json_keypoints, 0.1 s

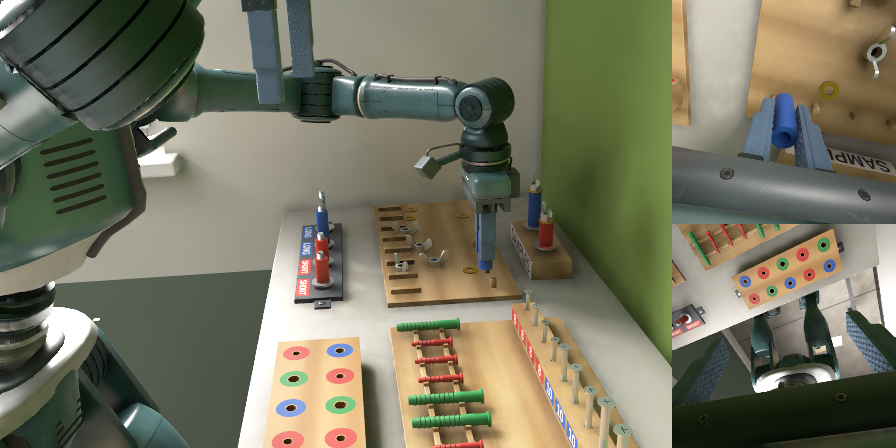R 349 -50 1229, 0 0 -100, 0 -100 0, 110. L 525 295 916, 0 0 -100, -18 98 0, 19. Base. Camera 512 -681 1333, -19 92 -36, 98 18 -7
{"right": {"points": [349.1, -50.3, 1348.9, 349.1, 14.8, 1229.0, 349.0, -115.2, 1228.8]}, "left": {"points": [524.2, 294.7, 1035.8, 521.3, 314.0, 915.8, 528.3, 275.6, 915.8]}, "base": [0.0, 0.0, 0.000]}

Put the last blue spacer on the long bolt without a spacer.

{"right": {"points": [349.0, -50.0, 1349.0, 349.0, 15.1, 1229.0, 348.9, -114.9, 1228.9]}, "left": {"points": [493.3, 319.6, 1048.8, 491.7, 329.3, 928.8, 495.4, 309.7, 928.8]}}
